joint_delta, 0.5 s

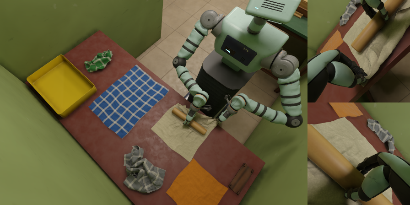R joints 49 13 -58 89 39 -96 97, 483 36 28, 0 2 -100, 100 7 0, 40, tips 12 11 105, 18 63 106, 3 64 105. L joints 26 56 -57 136 39 -99 107, 351 181 45, 0 0 -100, -100 0 0, 0, tips 12 -37 104, 18 -40 105, 3 -36 105. Torso joints 266. Base. Camera 927 111 1178, -30 -27 -91, -68 73 1

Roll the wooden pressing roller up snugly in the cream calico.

R501501501500501500499519t500489499i500512500m500512500 L500500500500501499501500t506466479i496523486m502511493 B500500500
